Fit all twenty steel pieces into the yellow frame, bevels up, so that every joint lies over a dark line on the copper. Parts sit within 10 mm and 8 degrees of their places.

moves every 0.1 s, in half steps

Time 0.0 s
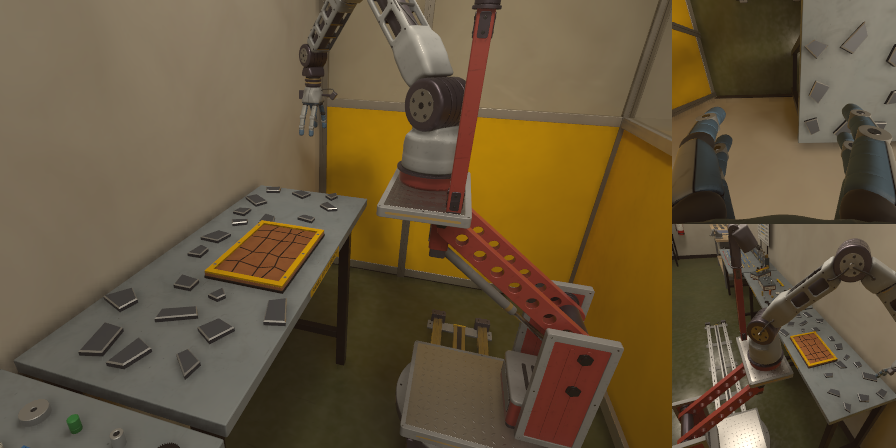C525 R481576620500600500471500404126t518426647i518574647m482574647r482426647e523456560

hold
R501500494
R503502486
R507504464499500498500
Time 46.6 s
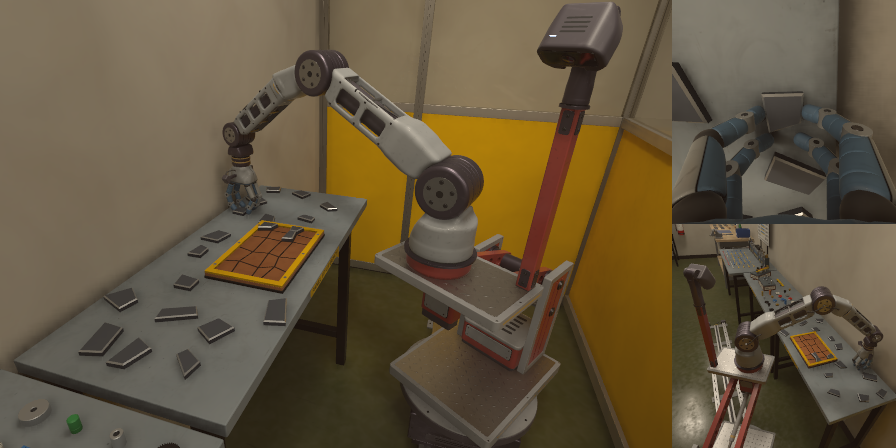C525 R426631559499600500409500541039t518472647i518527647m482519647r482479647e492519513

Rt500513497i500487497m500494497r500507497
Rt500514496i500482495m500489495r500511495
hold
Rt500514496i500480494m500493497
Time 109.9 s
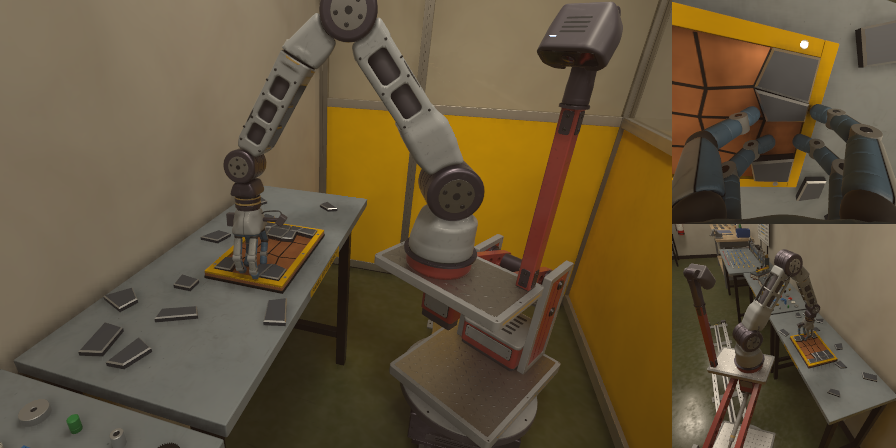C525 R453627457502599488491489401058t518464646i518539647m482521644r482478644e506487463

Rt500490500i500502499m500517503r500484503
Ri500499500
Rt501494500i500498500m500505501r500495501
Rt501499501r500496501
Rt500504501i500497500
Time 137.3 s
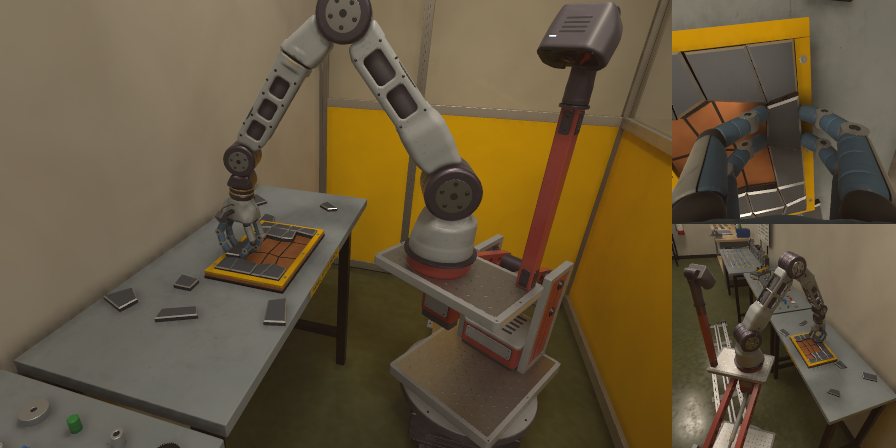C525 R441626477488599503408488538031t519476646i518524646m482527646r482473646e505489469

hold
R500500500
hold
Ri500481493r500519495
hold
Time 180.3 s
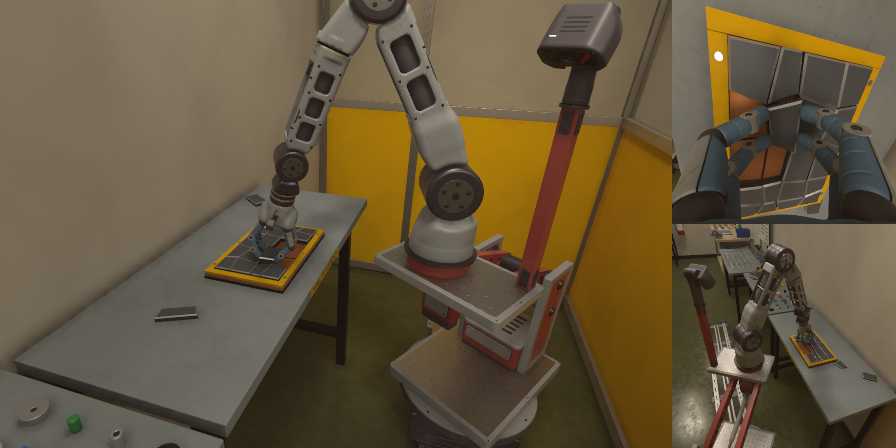C525 R462624469476597505403476510031t518477646i518525646m482522646r482478645e520479464

R501506502
R501508502
R501508502500498500500
R501506502
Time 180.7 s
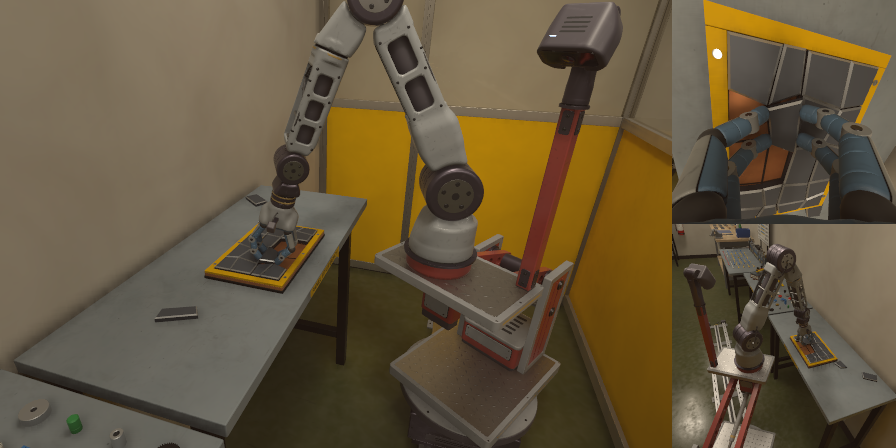C525 R462626470476597505403476509031t518477646i518525646m482522646r482478645e519480465

R500504500
hold
hold
R500502500t500508497i500488497m500493498r500506498
Rt500503499i500496499m500498499r500502499
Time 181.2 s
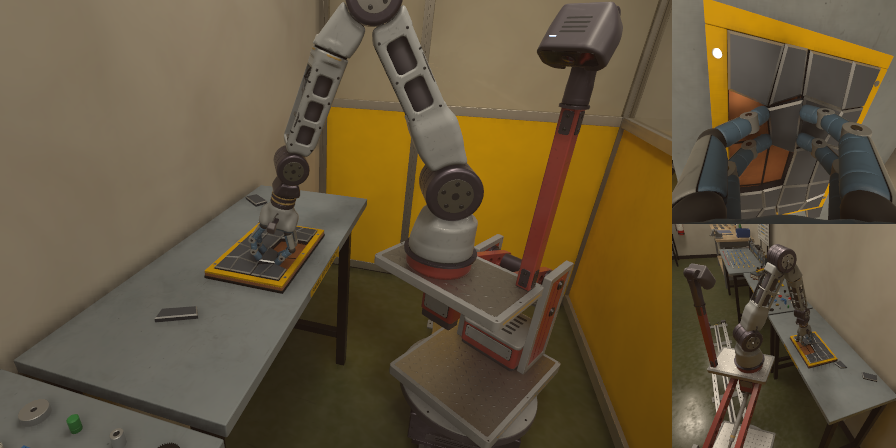C525 R462626470476597504403476509031t518478646i518525646m482522646r482478645e518480465

R500500500t500499500i500501500m500501500r500499500
hold
Rt500499500m500501500r500499500
Rt500498500i500501500m500501500
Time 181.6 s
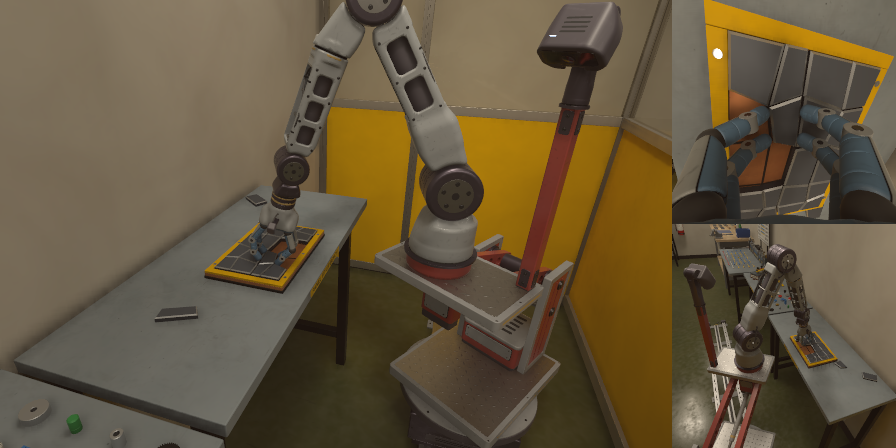C525 R462626470476597504403476509033t518477646i518526646m482523646r482476645e518480465

Rt500497500i500502500m500502500r500498500
Rt500496501m500502500
Rt500496501
hold
Rt500496501i500499500
Ri500499500
Rt500496501
R500500500
R500492500t500495501
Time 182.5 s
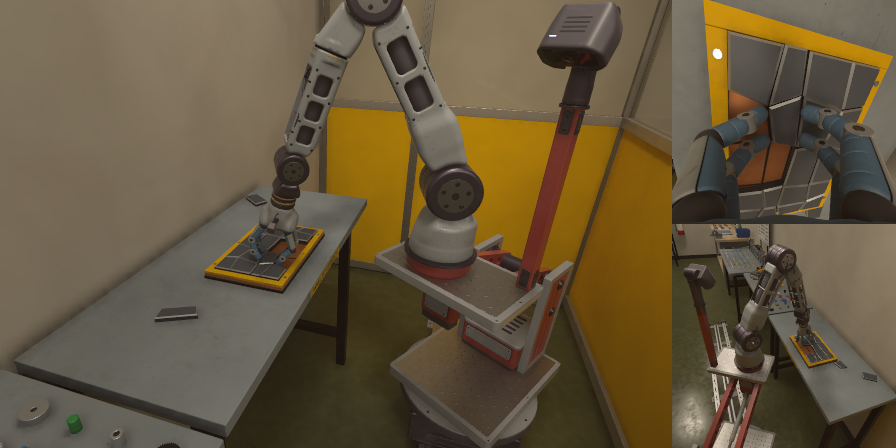C525 R462626470476597504403476509036t518475646i518527646m482525646r482475645e518480465

R499484498500502500500t500495501i500501500m500501500r500499500
R494472495499506498500m500502500
R487468485499512498500t500501500r500498501
R468472461498528494500t500501500i500501501m500502501r500498501
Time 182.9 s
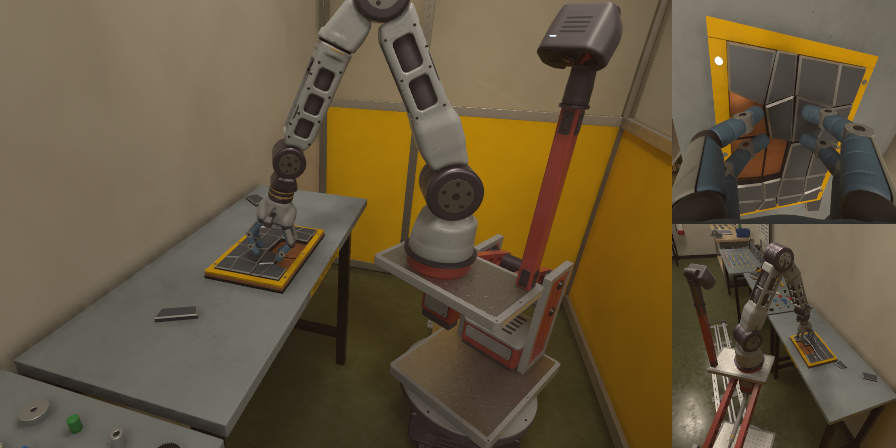C525 R461621468477597505404477513041t518470647i518527646m482527646r482474646e522478464

R448482436497546492500m500502501r500498501
R433492417496558491500
R427498412493564490500r500499500
R425502409492568488500
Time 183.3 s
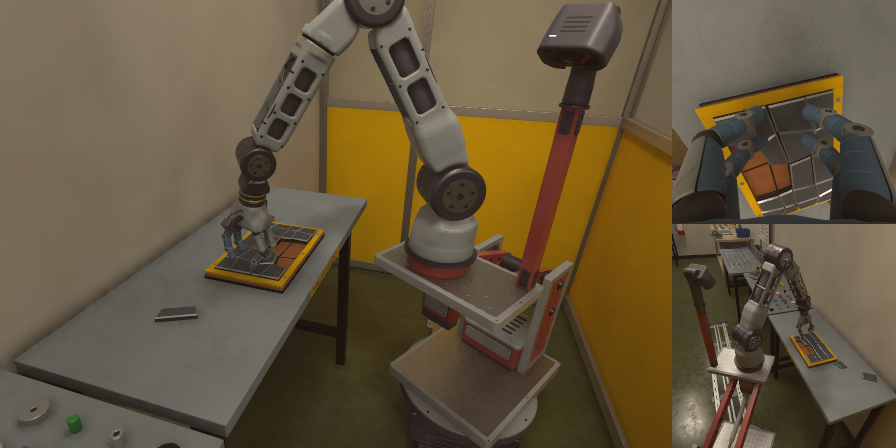C525 R451619456485598509411482543041t518471647i518528647m482528647r482472647e515482455

R425500409490568490500
R425500409490568492500
R424502412489568495500i500501500
R428512414488566496500
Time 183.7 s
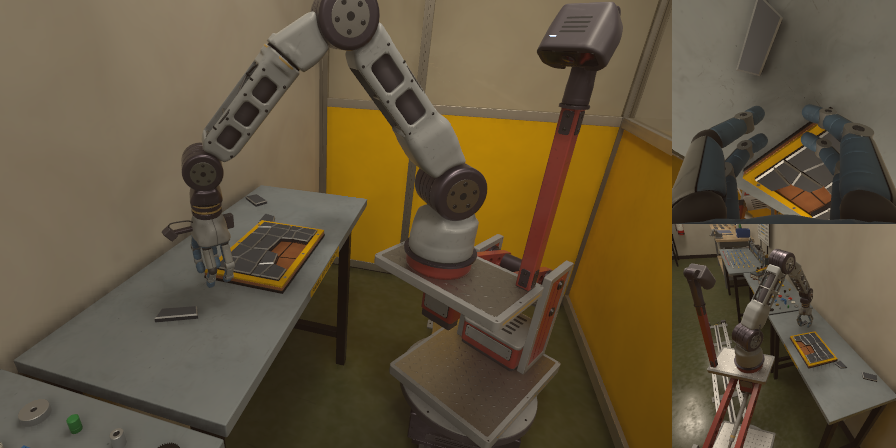C525 R434619435497600507446492584041t518471647i518528647m482528647r482472646e502492446

R433522417488562496500
R443526432489550498500
R457524449493538500500
R475518471494524502500
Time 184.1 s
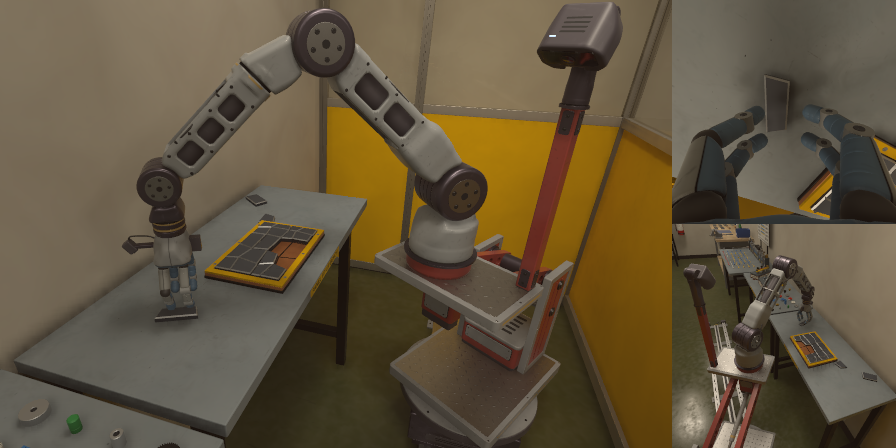C525 R422623421500600501480499598042t518471647i518529647m482528647r482472646e493502440

R487518485496512501500
R497514495
R499514498
hold
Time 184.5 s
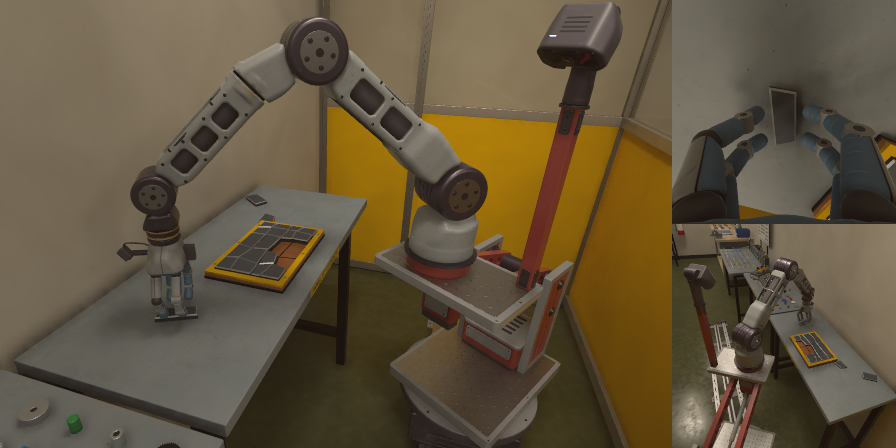C525 R420626419500600499486501599042t518471647i518529647m482528647r482472646e490505439

R500506500
hold
hold
hold
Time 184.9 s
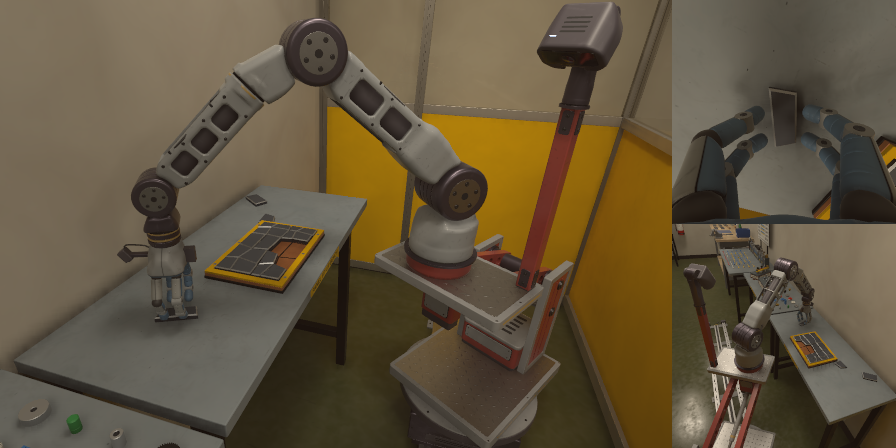C525 R420627419500600499486501599042t518471647i518529647m482528647r482472646e490505439

R498512501503500501500
R498522501
R500528500
R500522500
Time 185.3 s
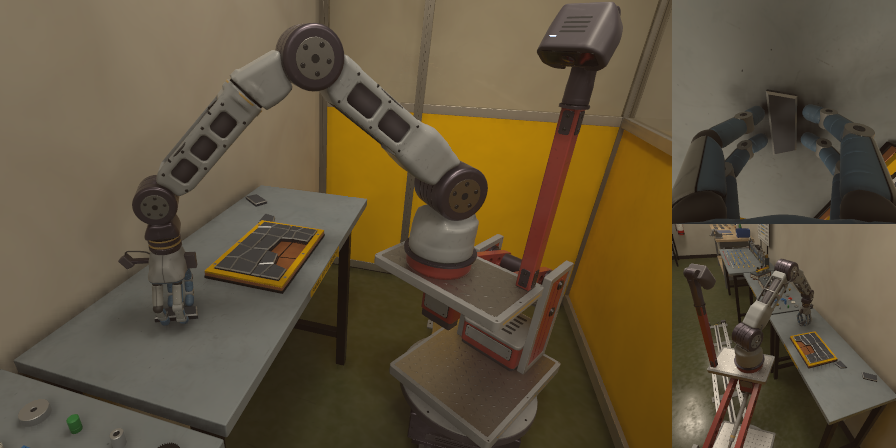C525 R420631419500600500486500599042t518471647i518529647m482528647r482472646e489507439

R500514500
R500510500500498500500t500502500i500498500m500498500r500501500
Rt500505500i500495500m500495500r500505500
Rt500508500i500491500m500491500r500508500
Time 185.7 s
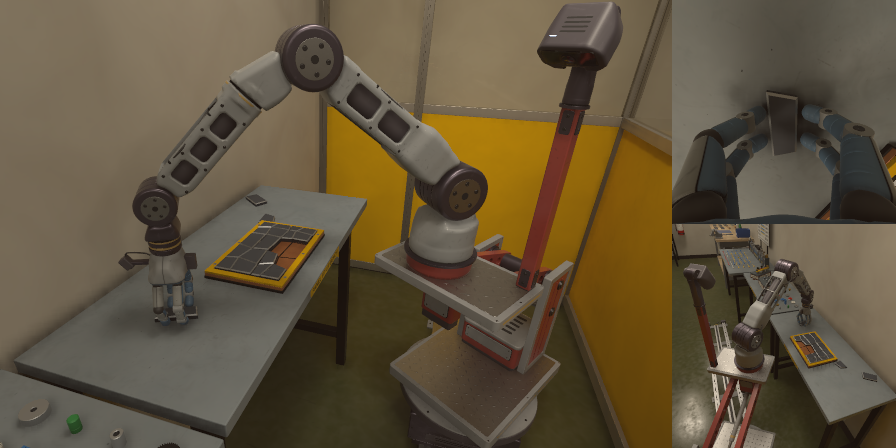C525 R420631419500600500485500599039t518473647i518528647m482528646r482472646e488507438

Rt500505500i500490500m500490500r500510500
Rt500505500i500495500m500496500r500504500
Rt500501500i500499500m500499500r500500501
Rt500506498i500492498m500493498r500507498
Rt500511496i500485495m500485495r500514496
Rt500513495i500481493m500481493r500518494
hold
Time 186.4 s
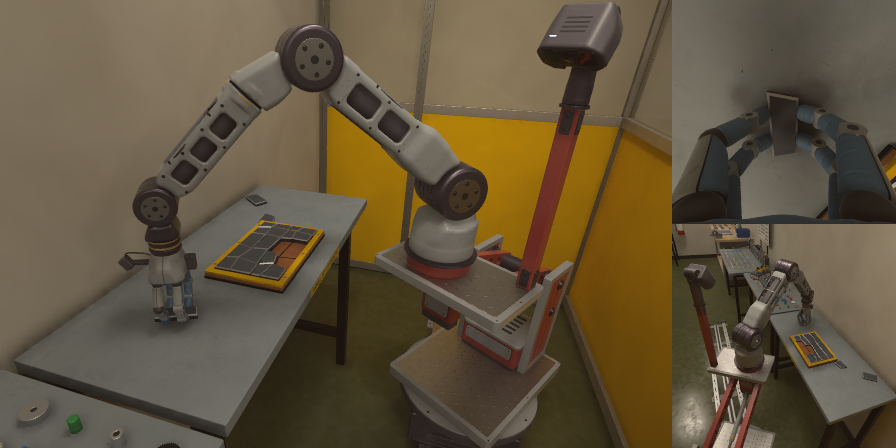C525 R420631419500600500485500599027t518478646i518521646m482521646r482478646e488507438

Rm500483494
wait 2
R501494502
R501480502
R506462508500498500500
R513452518503492501500
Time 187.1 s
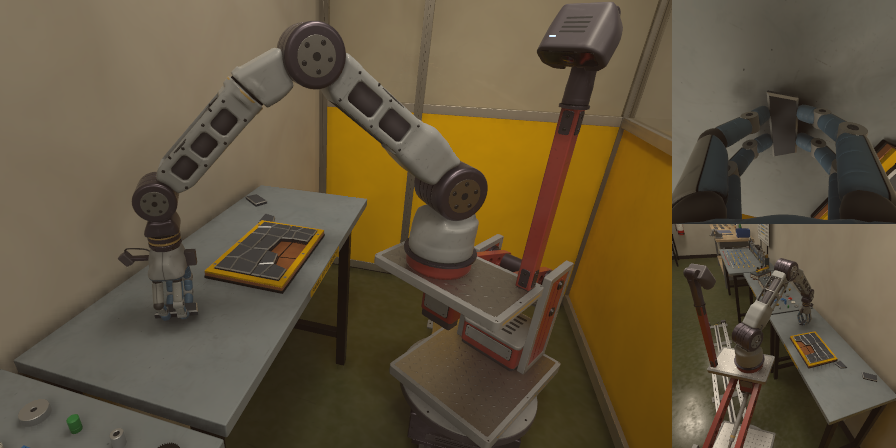C525 R420628419500600500484500599027t518478646i518521646m482521646r482479646e490505439

R530450543506480501500
R547454567508468502500
R560468590508460502500
R566484598511456502500
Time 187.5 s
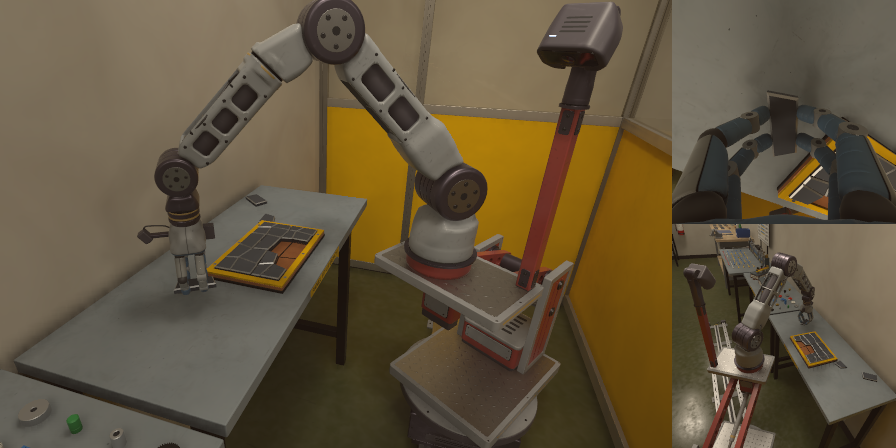C525 R429619432498600505465495594027t518478646i518521646m482521646r482479646e499495445

R571494602512454504500
R572496601511452505500
R571498602509452506500
R571498602509454506500
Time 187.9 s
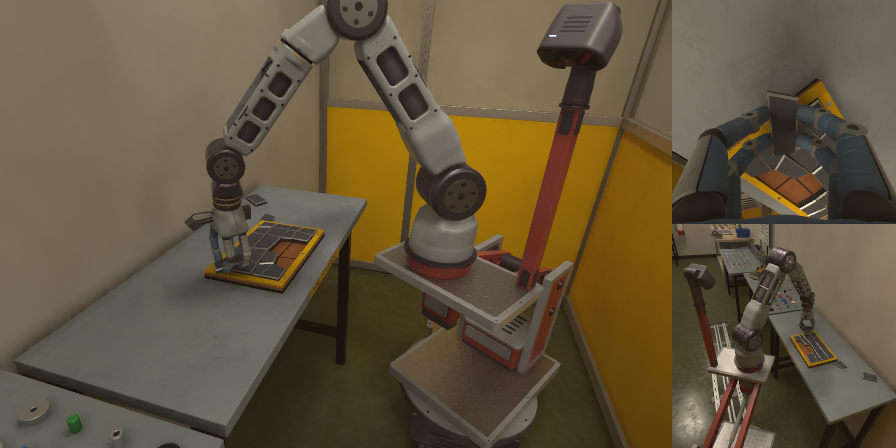C525 R443619453492599510437487576027t518478646i518521646m482521646r482479646e510486454

R571498602510454508500
R570498600510454508500
R568498599507456507500
R565498594507458507500
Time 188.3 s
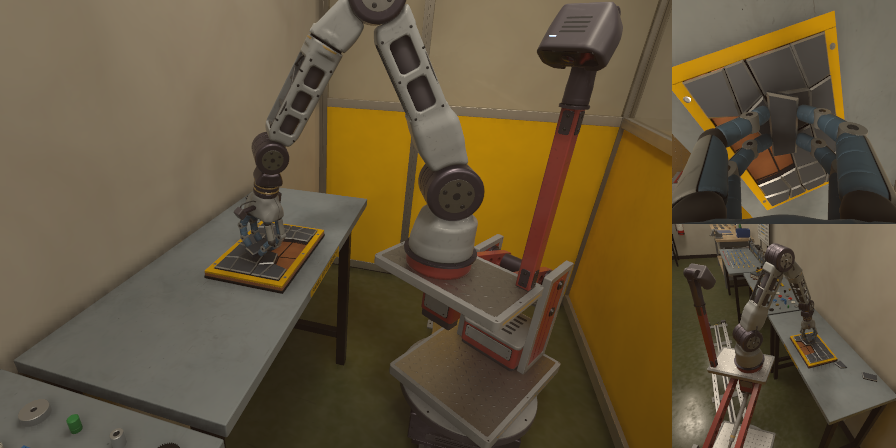C525 R456619471484598512418480554027t518478646i518521646m482521646r482479646e520479464

R554498577506466505500
R540500558505474504500
R522506536502484503500
R513512518501492502500
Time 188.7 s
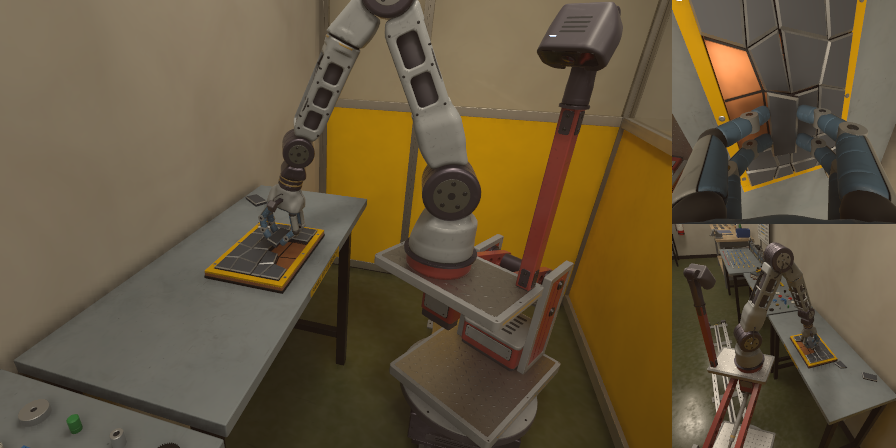C525 R466619486477597510409475533027t518478646i518521646m482521646r482479646e526477470

R505516507
R501514502
R500514500
R500512500
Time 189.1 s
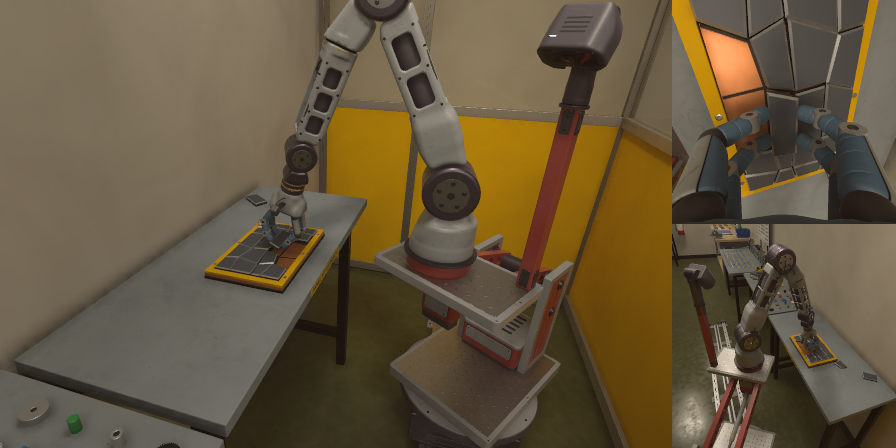C525 R467623486477597510409475532027t518478646i518521646m482521646r482479646e523478471

hold
R500502500
hold
hold
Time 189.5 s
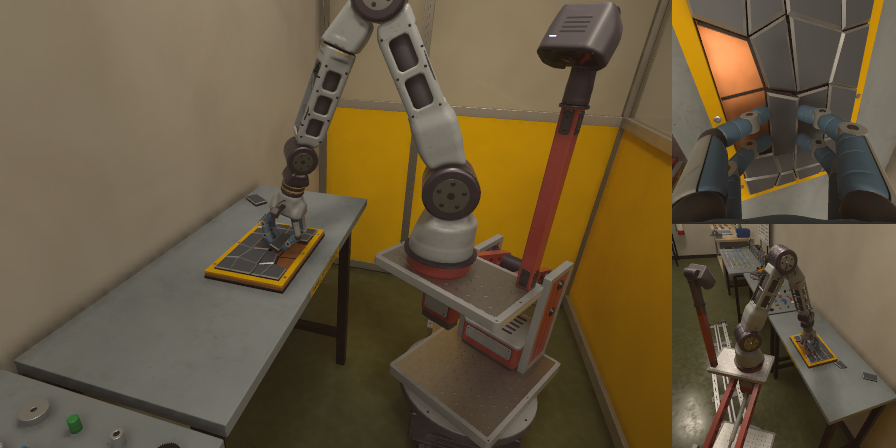C525 R467624487477597510409475532027t518478646i518521646m482521646r482479646e522479472

hold
R500502500501500502500
R500506500
R500510500
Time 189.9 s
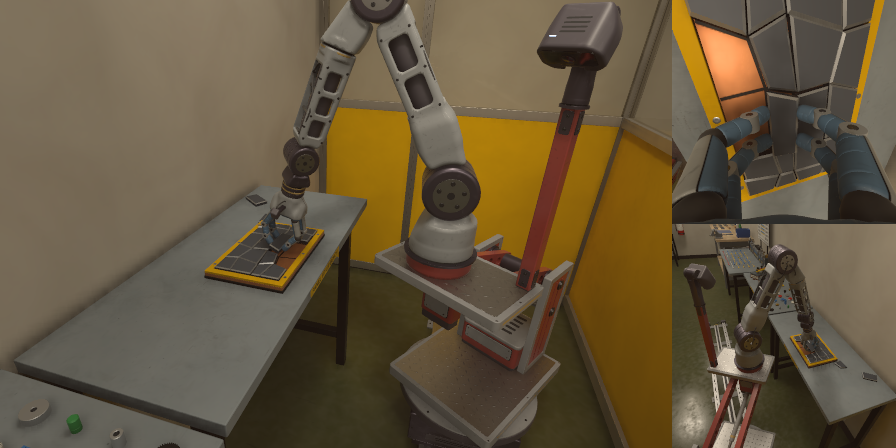C525 R467624487476597510409474532027t518478646i518521646m482521646r482479646e521479472

R500508500
R500506500
R500504500
hold
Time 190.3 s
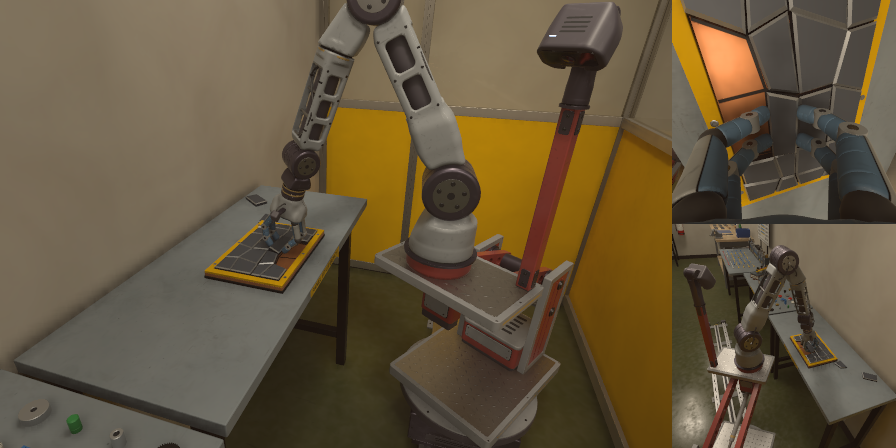C525 R467626487476597510409474532027t518478646i518521646m482521646r482479646e520480472

hold
hold
Rt500506499i500491498m500491498r500509498
Rt500499500i500499500m500499500r500501500
